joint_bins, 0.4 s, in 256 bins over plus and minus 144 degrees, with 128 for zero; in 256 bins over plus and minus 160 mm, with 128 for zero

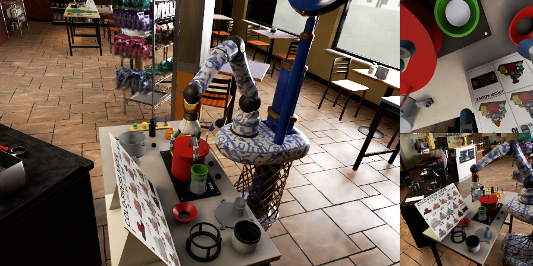R joints -10 24 25 99 -11 59 2, 461 222 238, 0 0 -100, 81 58 0, 123, tips 0 -70 147, 61 35 147, -59 34 147. Torso joints 491. Base. Camera 803 1134 878, -34 -80 -50, -94 34 9

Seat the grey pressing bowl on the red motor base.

133 130 125 117 129 137 125 255 128 123 128 132 130 128 124 131 128 128 128 128 128
